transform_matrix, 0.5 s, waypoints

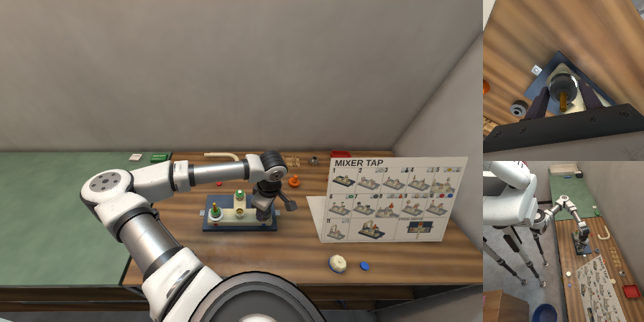R 588 2 881, 0 0 -100, -91 41 0, 56. Base. Head 11 45. Camera 250 16 1447, 70 14 -70, 20 -98 0
matrix: -0.407 -0.913 0.002 0.588 -0.913 0.407 0.002 0.002 -0.003 -0.001 -1.000 0.881; gripper: 0.056
base: 0.000 0.000 0.000
head: 0.197 0.779

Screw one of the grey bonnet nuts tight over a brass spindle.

matrix: 0.189 -0.982 0.004 0.587 -0.982 -0.189 0.001 0.003 -0.001 -0.004 -1.000 0.881; gripper: 0.036
head: 0.200 0.778
